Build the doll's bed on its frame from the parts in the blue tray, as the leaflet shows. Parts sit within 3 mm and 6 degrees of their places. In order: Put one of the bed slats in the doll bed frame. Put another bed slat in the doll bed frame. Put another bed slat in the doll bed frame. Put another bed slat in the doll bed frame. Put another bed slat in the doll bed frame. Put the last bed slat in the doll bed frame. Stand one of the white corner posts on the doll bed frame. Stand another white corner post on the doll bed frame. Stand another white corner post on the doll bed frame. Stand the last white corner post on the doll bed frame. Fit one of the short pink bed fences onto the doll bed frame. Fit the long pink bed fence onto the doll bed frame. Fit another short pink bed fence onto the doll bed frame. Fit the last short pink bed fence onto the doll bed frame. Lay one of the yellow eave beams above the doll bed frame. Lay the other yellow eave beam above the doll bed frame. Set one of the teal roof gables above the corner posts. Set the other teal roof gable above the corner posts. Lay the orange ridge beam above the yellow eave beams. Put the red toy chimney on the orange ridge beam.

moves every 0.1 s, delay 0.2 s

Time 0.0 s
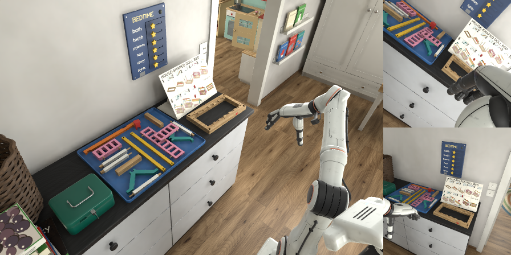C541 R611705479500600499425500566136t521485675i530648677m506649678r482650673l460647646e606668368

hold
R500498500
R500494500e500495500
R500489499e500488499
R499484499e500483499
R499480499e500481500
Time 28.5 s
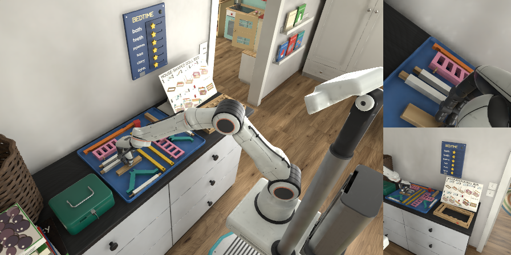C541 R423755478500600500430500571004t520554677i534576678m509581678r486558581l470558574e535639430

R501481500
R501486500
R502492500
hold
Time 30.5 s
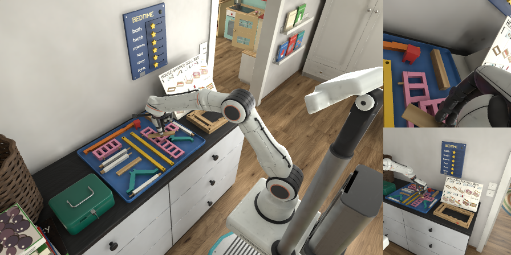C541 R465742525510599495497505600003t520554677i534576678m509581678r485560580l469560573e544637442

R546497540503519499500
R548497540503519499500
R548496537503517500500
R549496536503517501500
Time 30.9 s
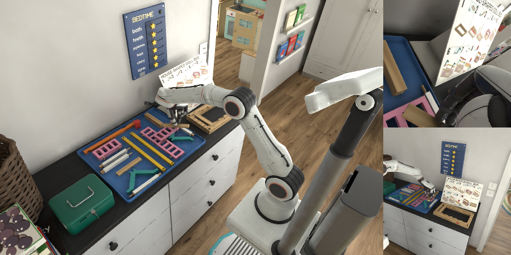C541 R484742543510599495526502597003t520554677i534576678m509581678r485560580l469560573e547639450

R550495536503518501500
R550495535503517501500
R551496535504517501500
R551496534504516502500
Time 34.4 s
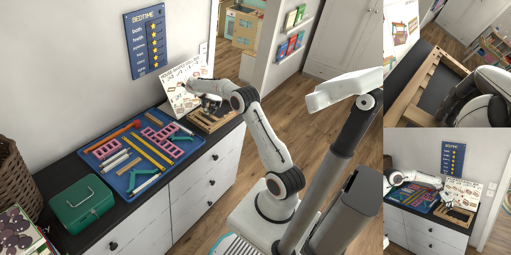C541 R532752579506600497576498565003t520554677i534576678m509581678r485560580l469560573e557651473

R501503498
R501502498501500501500
R501502499501500501500
R502502499
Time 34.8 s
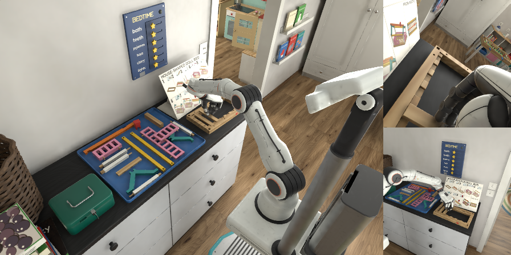C541 R532753579502600500576498564003t520554677i534576678m509581679r485560580l469560573e558650471

R502502499
R503502500
R503502501
R503502501
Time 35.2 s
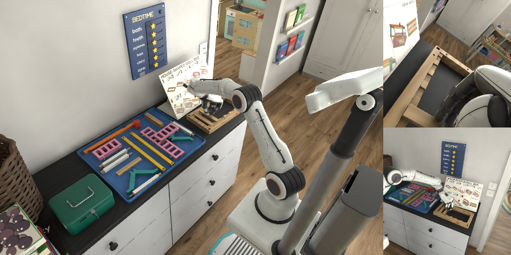C541 R533753579501600501576498564003t520554677i534576678m509581678r485560580l469560573e558649471

R503501500
R503499500
hold
hold
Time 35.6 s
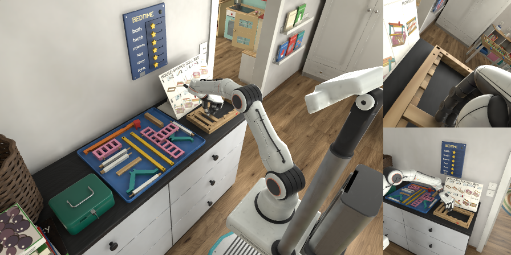C541 R533754579501600501576498564003t520553677i534575677m509581678r485560580l469560573e558649472

R501500499
R500500499500500499500
hold
R500499499
hold
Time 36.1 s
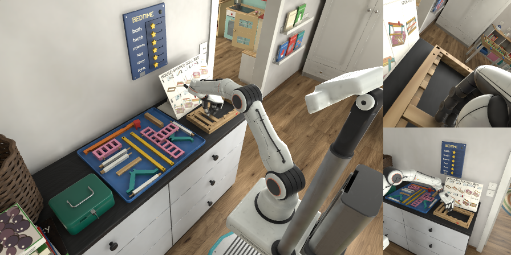C541 R534754579502600501577498564003t520553677i534575677m509580678r485560580l469560573e558649472

hold
Rt502511497i499498499m500495498r500501500l501499501
Rt502505499i500502500m500498499r500498503l500500503
Rt501499499i500506500m500501499r500498509l502496507
Rt501497500i500507501m500502500r500498512l501498506
Rm500502500
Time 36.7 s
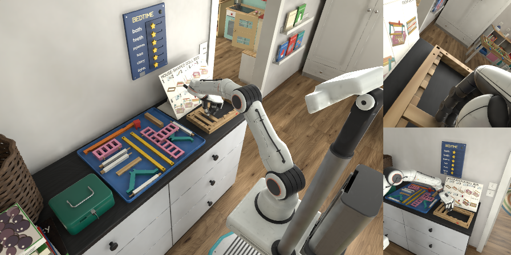C541 R533754579502600501576498564004t520553677i533576677m509581678r486559582l469559575e558650472

Rr500499504l500499502
Rr500500502l500500502
Rr500500501l500500502
Rl501500502
Rl501500502
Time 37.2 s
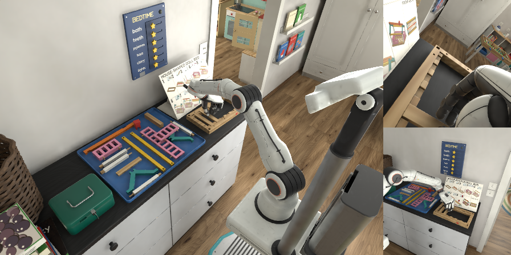C541 R533754579502600501576498564011t521551677i533582678m509583678r486557594l469556582e558650472

hold
Rl500499502
hold
R500493498
R500481498
R492473493500497500500
R479473482498492500500
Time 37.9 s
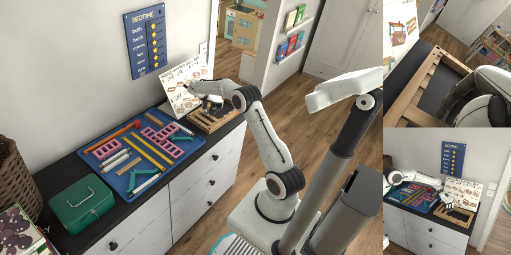C541 R533753579502600501576498564011t521551677i533582678m509583678r486557594l469555585e558649471

R466481471497487499500
R458491464497483499500
R455498461497482500500t500499500i500501500
R454499460497481500500
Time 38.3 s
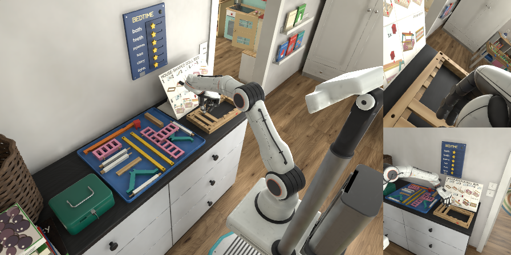C541 R525743572503600499569499573011t521551677i533582678m509583678r486557594l469555585e558643465

R454499459497481500500
R455499460497481501500
R455499460498481501500
R455499459498481501500
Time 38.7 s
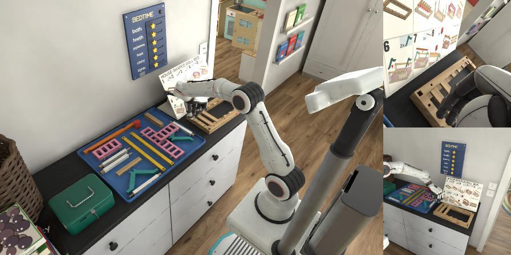C541 R505743555505600496545501589012t521550677i533583678m509583678r486557594l469555585e554637455

R455499458498480502500
R455500458498480502500
R455499458498480502500
R456499458498481502500
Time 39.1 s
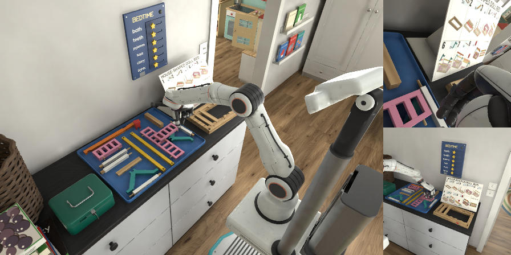C541 R485743537506600495518504598012t521550677i533583678m509583678r486557594l469555585e552633446

R456499458499481503500
R456499458499481503500
R457499458499480503500
R456499457499480503500
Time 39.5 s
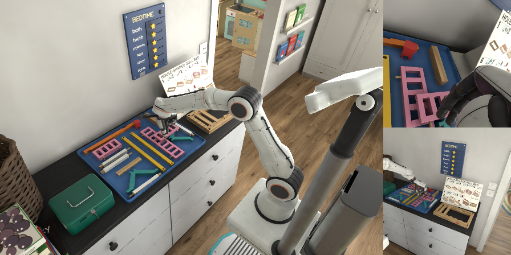C541 R465743519506600496488505599012t521550677i533583678m509583678r486557594l469555585e549632439

R457500457500480503500
R456500457500480503500
R458500458500481504500
R460499460500482504500
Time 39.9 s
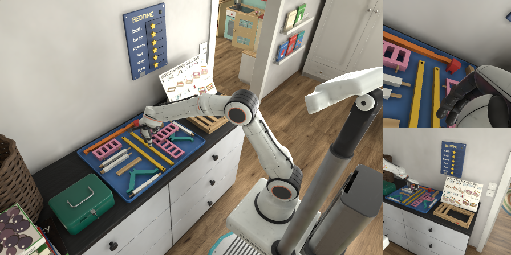C541 R446743500505600497459505591012t521550677i533583678m509583678r486557594l469555585e545633434

R465503465501484504500
R473510473501488504500
R484516483500492503500
R494516494499496502500
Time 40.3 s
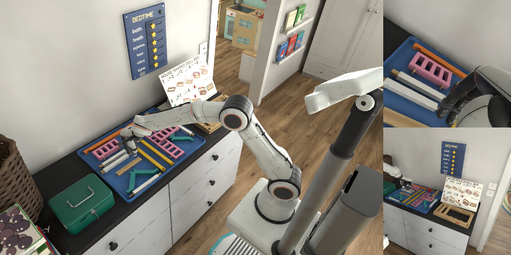C541 R428744483502600500436501576012t521550677i533583678m509583678r486557594l469555585e540635429

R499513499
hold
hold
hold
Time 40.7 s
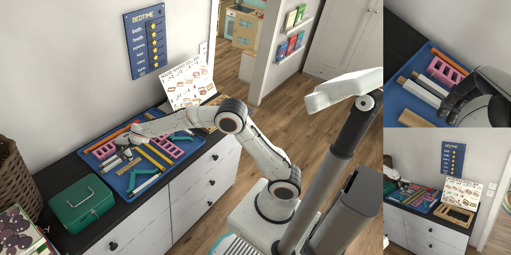C541 R423751478501600500430500571012t521550677i533583678m509583678r486557594l469555585e537638429

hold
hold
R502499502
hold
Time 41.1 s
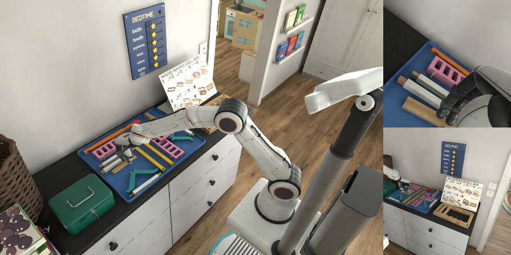C541 R423751478500600500430500571012t521550677i533583678m509583678r486557594l469555585e537638429

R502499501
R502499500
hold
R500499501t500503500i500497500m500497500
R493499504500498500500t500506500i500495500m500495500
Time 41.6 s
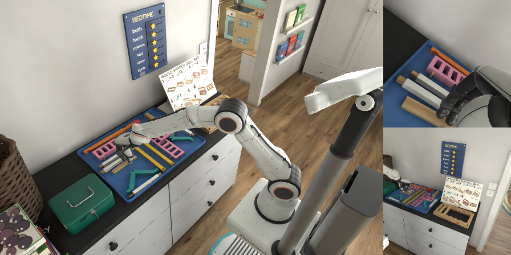C541 R423751478500600500430500571012t521550677i533583678m509583678r486557594l469555585e537638430

R487499507500497500500i500494500m500495500
R485499507500497500500t500505500i500494500m500494500
R488499506500497500500t500505500i500494500m500495500
R494498504t500502499i500498499m500498499
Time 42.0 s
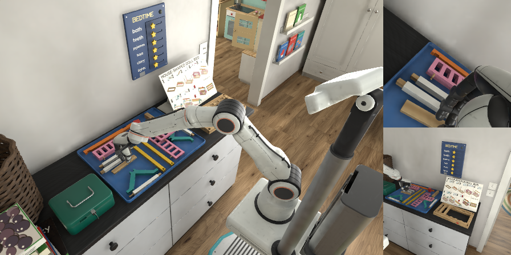C541 R420751480500600500428500570003t521555677i533579678m509578678r486557594l469555585e535640431

Rt501507498i499496498m500497498r500500498l501501498
Rt501510497i499495498m500495498r500500496l501501496
Rt501510497r500500496l501501496
R501500500t500502500i500498500m500498500r500500496l501501496
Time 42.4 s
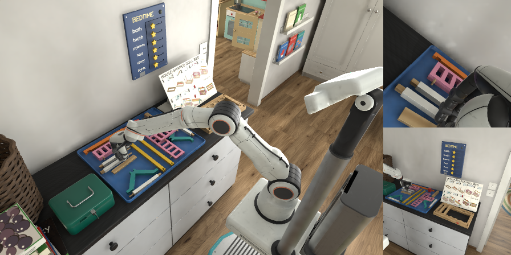C541 R416751481501600500426501568000t521559676i533574678m509574677r486557593l470556584e532643432

R501504500t500502499r500500496l501501497
R502508500501500501500l500500498
R502510499t500501499i500500499m500501499r500501500l501500500
R501509499t500497500i500504500m500504500r500500503l501499503
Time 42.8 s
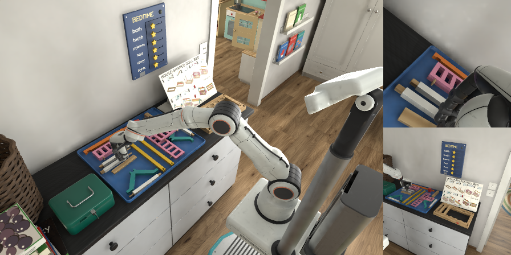C541 R416752481501600500426500568000t521559677i534573678m509573678r486557588l470557579e532643432

R501504500t500495500i501507501m500506500r500498504l500499506
Ri500505500r500499504l500499505
Rr500500503
hold
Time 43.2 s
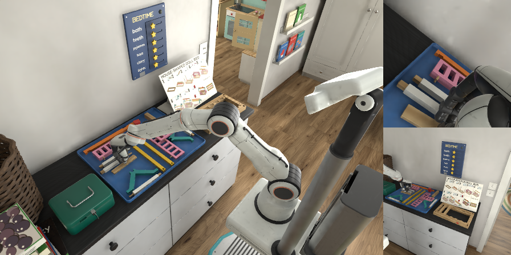C541 R416756481500600501426499568000t521556676i534577678m509577678r486557590l470556581e531644432

R501500500r500501502
R501501500
R501503500
R502503500
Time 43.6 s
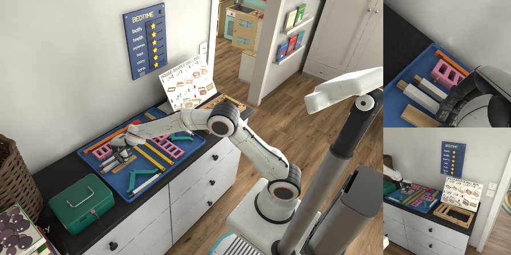C541 R416756481500600501426499568004t521554676i534579678m509579678r486557593l470556584e531644432

R502502500
R501501500
R501501500
hold
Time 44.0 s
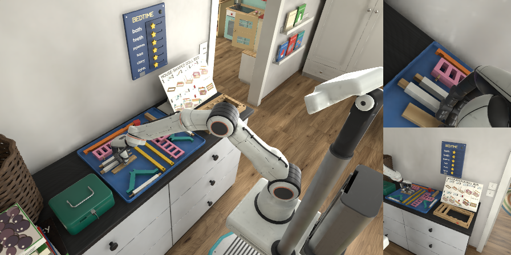C541 R416758481500600501426499568004t521554676i534579678m509579678r486557594l470556584e531645432

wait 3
R501499501t500496500i500503500m500503500
R500499502i500504500m500504500
R499499503t500495500i500505500m500506500
R499499503
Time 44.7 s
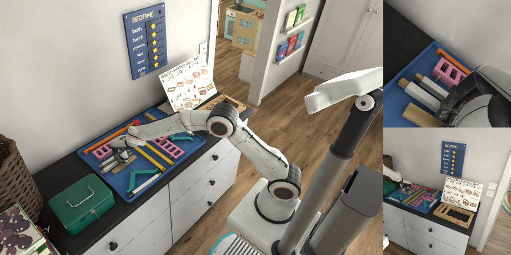C541 R416758481500600501426499568008t521552676i534581678m509581678r486557594l470556584e530645432

hold
R501499500
hold
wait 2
R503498499t500502500i500499500m500498500
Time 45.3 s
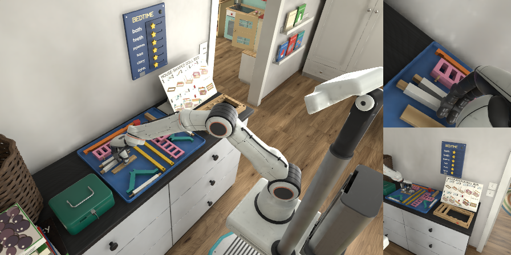C541 R415758482500600501426499568016t521548676i534585678m509586678r486557594l470556584e530646433

R504498498i499500500m500499500r500500499
R503498498t501506499i499498500m500498499r500500497l500500498
Rt501509498i499496499m500496499r500500496l501500496
Rt500498500i501501500m500500501r500500501l500500501
Rt500499500i501500500m500499500r500500501l500500501
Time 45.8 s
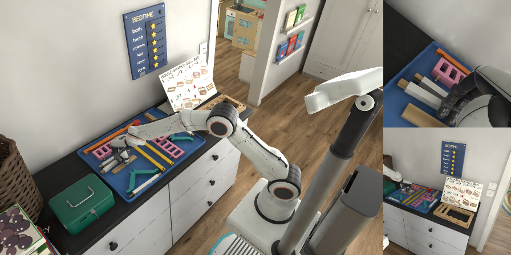C541 R416758482500600501426499568012t521551676i533584678m509584677r486557593l470556584e530645433

Rt499495502i501501501m500501501r500500503l500500503
R502500500
R502502500t500498501
hold
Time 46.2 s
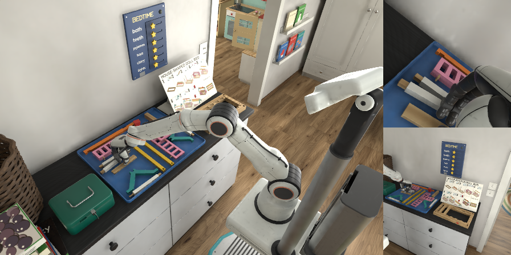C541 R416758482500600501426499568010t521552676i534583678m509583677r486557593l470556584e530645433

hold
R501499500
hold
Rt500503500i500497500m500497500
Rt500506500i500495500m500494500
Ri500495500
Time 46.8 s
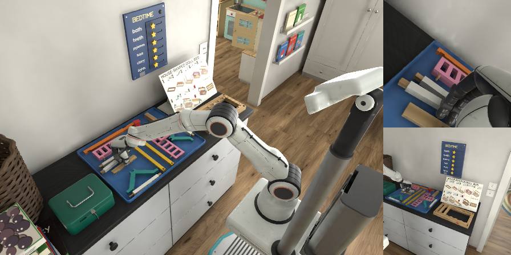C541 R416759482500600501426499568012t521550677i534583678m509583678r486557594l470556585e530646433

Rt500506500i500494500m500499499
Rt500501499i500494500
Rt500505498i499499499m499496498r500500499l500500499
Rt501508497i499499498m499493498r499501497l500500497
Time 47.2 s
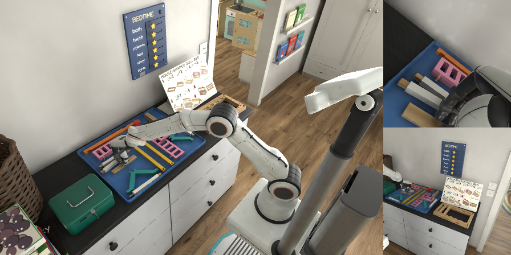C541 R416758482500600501426499568004t521553678i534577678m509581679r486557594l470556585e530645433

Rt501512496i499498498m499492497r500500496l501500496
Ri499497499m500492497r500500496l501501496
Rr500500496l501501496
Rr500500496l501501497
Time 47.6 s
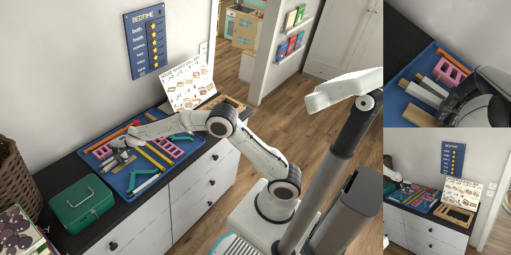C541 R416759481500600501426499568004t521553677i534576677m509580679r486557591l470556582e530646433

Rr500501496l501501497
Rr500501496l500501497
R501498500
R501492500r499501496l500501497
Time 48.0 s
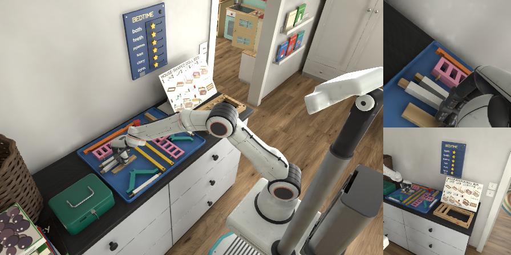C541 R416759482500600501426499568004t521553677i533576678m509581679r486557586l470557578e530645433

R501484500
R502477500
R502477500r500502498l500501498
R502482500
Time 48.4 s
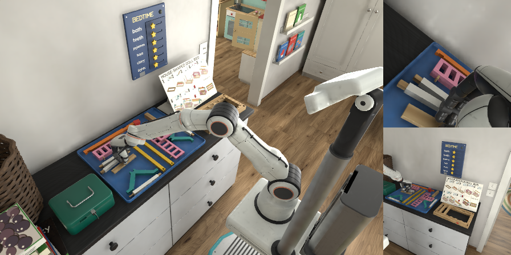C541 R416756482500600501426499568003t521554677i533576677m510581679r486558582l469559574e531644432

R501486500
R501493500
R501497500
hold
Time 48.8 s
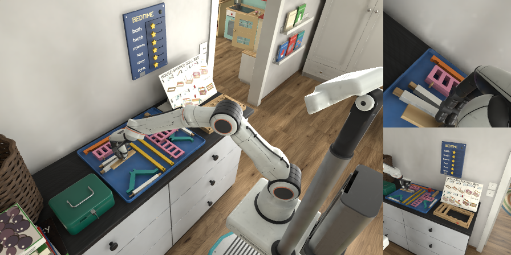C541 R416748481500600501426499568003t521554677i533576677m510581679r486560580l469560572e533642431

hold
R507492507499503499500
R514487517498507498500
R523490530498512498500
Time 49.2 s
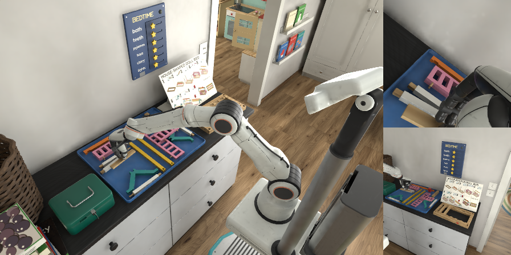C541 R416747482500600501427500568003t521554677i533576677m510581679r486560580l469560572e534642431

R530498539498516497500
R536502546498518496500
R538502549499519496500
R539502548499519497500
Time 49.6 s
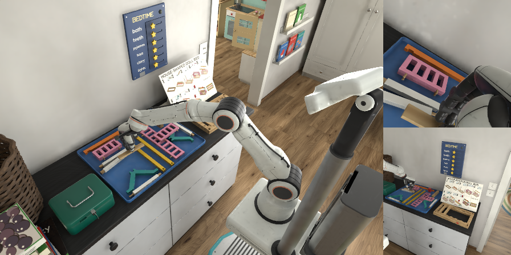C541 R427745496503600497442505581003t521554677i533576677m510581679r486560580l469560572e536640435

R540501547500520497500
R542499546500519497500
R542498545501519497500
R543496544501518498500
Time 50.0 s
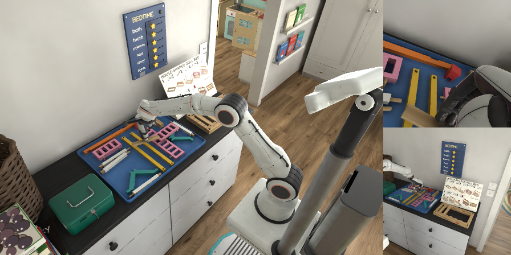C541 R444746516506600493468508594003t521554677i533576677m510581679r486560580l469560572e538641442

R545496542501518498500
R546495540502518498500
R548496540502518498500
R549495538502518498500
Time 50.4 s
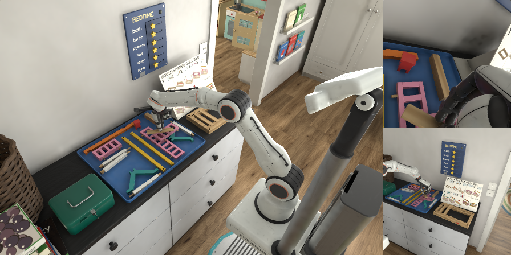C541 R463744535506600492496508600003t521554677i533576677m510581679r486560580l469560572e542641448

R551495537502518499500
R552495535502517499500
R552496534502517499500
R553495533502517499500
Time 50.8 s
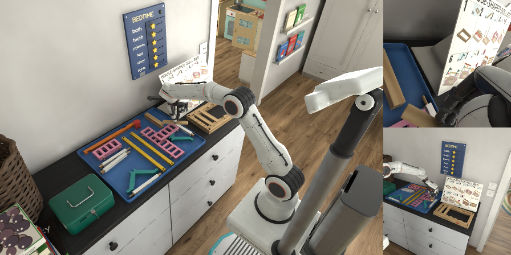C541 R484743552504600493522506597003t521554677i533576677m510581679r486560580l469560572e547641454

R553496531503517499500
R553496530503516499500
R553496530503516500500
R554496530504517500500
